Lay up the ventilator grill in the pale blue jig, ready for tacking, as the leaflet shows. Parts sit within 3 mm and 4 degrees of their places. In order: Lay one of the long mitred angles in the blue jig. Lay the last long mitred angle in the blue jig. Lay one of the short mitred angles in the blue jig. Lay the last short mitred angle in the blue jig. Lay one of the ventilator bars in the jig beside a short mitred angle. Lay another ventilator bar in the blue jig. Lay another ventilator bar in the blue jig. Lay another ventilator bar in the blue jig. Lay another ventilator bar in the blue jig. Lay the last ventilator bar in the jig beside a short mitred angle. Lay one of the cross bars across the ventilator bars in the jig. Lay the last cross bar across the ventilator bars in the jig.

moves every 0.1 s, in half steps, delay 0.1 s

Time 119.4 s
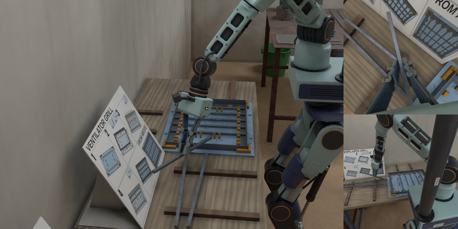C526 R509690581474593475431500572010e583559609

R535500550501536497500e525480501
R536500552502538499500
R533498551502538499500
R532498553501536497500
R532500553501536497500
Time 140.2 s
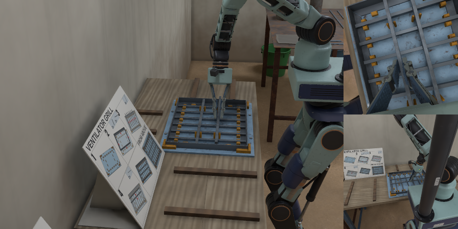C526 R544699660495594466401500514010e562564633

R500510500498500501500
R499510503496500502500
R501510502
hold
hold
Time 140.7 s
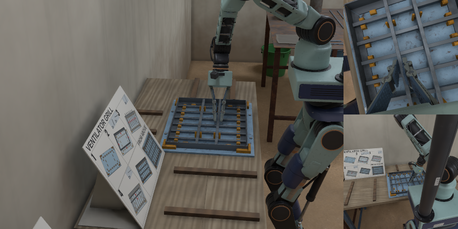C526 R544702660494593464401499514010e560566634

R500502500499500498525
hold
R501502502500500500500
hold
hold
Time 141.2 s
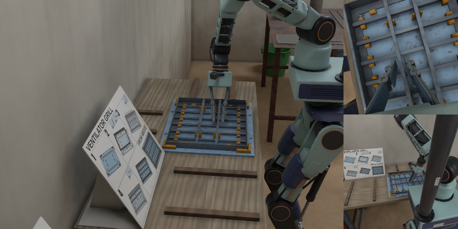C526 R544702660494593464401500514027e559567635

hold
R500494500
R500466500
R501436506e536452496
R502418523
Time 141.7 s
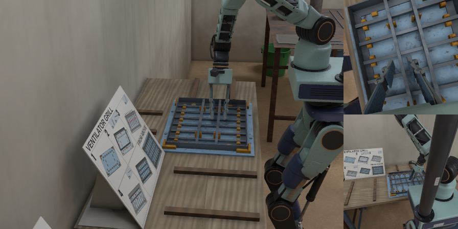C526 R544700660494593464401499515035e561564635

R506412544
R509416560
R509420569
R509430569e519472531
R508434567e515480526
